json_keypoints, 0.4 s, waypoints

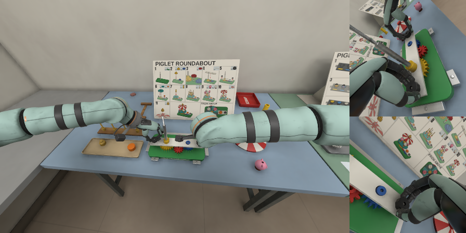R 548 -5 54, 0 0 -100, 100 -4 0, 19, tips 11 23 104, 21 55 105, 5 55 105. L 533 184 55, 0 0 -100, -47 88 0, 20, tips 13 -23 104, 20 -55 105, 5 -56 105. Base. Head 11 26. Camera 229 18 470, 73 17 -67, 18 -98 -5
{"right": {"points": [548.0, -5.9, 173.9, 527.9, -4.5, 54.0, 567.1, -6.1, 53.8], "thumb": [11.1, 22.9, 104.2], "index": [20.7, 54.6, 105.0], "middle": [5.3, 54.9, 104.9]}, "left": {"points": [532.0, 183.4, 174.9, 523.2, 201.4, 54.9, 541.8, 166.5, 54.8], "thumb": [13.5, -23.0, 104.4], "index": [20.1, -54.5, 105.1], "middle": [4.9, -55.7, 105.1]}, "base": [0.0, 0.0, 0.000], "head": [0.189, 0.457]}

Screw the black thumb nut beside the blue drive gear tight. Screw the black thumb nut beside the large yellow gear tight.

{"right": {"points": [548.3, -4.9, 174.3, 528.7, -5.6, 54.4, 566.6, -3.4, 54.2], "thumb": [10.6, 22.3, 104.2]}, "left": {"points": [531.9, 183.9, 174.8, 521.3, 200.9, 54.9, 542.7, 168.7, 54.7], "thumb": [13.5, -22.8, 104.4], "index": [19.9, -54.9, 105.3], "middle": [4.9, -56.5, 105.1]}, "base": [0.2, 0.3, 0.000]}
